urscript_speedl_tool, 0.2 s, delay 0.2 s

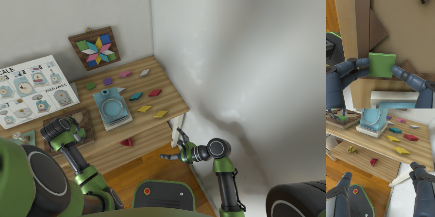R 41 712 234, -56 62 56, 59 -17 79, 126, tips 0 -75 146, 12 74 147, -12 74 147. L -447 777 303, -1 100 2, -41 -2 91, 41, tips 0 29 129, 12 -29 131, -12 -29 131. Base. Camera 1621, 0 86 52, 100 0 0

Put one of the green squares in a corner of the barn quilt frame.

speedl(in_tool([0.000, 0.000, 0.000, 0.00, 0.00, 0.00]), a=5) # right
rq_move(0) # right
set_thumb([0.000, 0.000, 0.000]) # right
set_index([0.000, 0.000, 0.000]) # right
set_middle([0.000, 0.000, 0.000]) # right
speedl(in_tool([-0.002, -0.006, 0.024, 0.04, 0.02, -0.04]), a=5) # left
rq_move(201) # left
set_thumb([0.000, 0.000, 0.000]) # left
set_index([0.000, 0.000, 0.000]) # left
set_middle([0.000, 0.000, 0.000]) # left
set_base([0.000, 0.000, 0.00])
